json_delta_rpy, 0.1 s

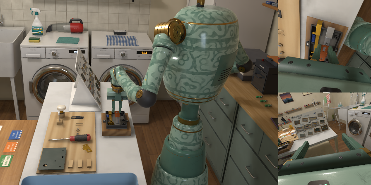R 332 -237 196, 80 58 -14, 58 -81 -1, 110. L 261 321 89, 1 1 -100, -65 -76 -1, 23. Base. Camera -822 1443 910, 58 -70 -41, -75 -66 6

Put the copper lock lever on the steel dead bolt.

{"left": {"position": {"x": -0.3, "y": -0.6, "z": -1.4}, "grip": 0.16}}
